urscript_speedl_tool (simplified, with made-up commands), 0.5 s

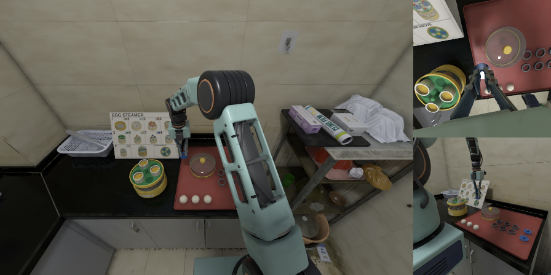R -124 581 550, 0 100 0, 99 -1 11, 11. Base. Camera 763, 0 66 75, 100 0 0

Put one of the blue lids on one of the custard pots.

speedl(in_tool([-0.091, -0.206, -0.027, 0.01, 0.00, -0.08]), a=5)
rq_move(255)
set_base([0.000, 0.000, 0.000])
